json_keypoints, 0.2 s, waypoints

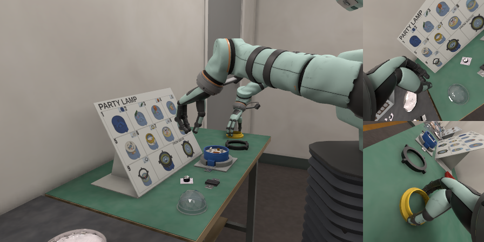R 392 -481 21, -1 0 -100, 63 77 0, 66, tips 13 -1 104, 17 77 106, 3 78 105. L 595 186 218, 0 0 -100, -91 41 0, 7, tips 12 -29 104, 18 -49 105, 4 -49 106. Camera 582 876 401, 5 -97 -23, -100 -5 -1
{"right": {"points": [392.7, -480.5, 140.7, 364.8, -513.8, 20.9, 419.2, -447.3, 20.5], "thumb": [12.9, -1.2, 104.4], "index": [17.4, 76.8, 105.5], "middle": [3.0, 77.8, 105.2]}, "left": {"points": [595.0, 185.3, 337.6, 582.5, 191.3, 217.7, 607.2, 180.1, 217.6], "thumb": [12.4, -29.4, 104.2], "index": [18.0, -49.1, 105.2], "middle": [3.6, -49.1, 105.5]}}

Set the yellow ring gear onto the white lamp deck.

{"right": {"points": [393.1, -480.7, 141.8, 370.6, -507.4, 21.9, 414.3, -454.0, 21.7], "thumb": [12.9, 11.8, 105.4], "index": [17.4, 73.8, 106.5], "middle": [3.0, 73.8, 105.2]}, "left": {"points": [595.1, 185.4, 337.6, 582.7, 191.4, 217.6, 607.2, 180.2, 217.5], "thumb": [12.8, -29.3, 104.2], "index": [18.0, -49.6, 105.3], "middle": [3.6, -48.7, 105.6]}}
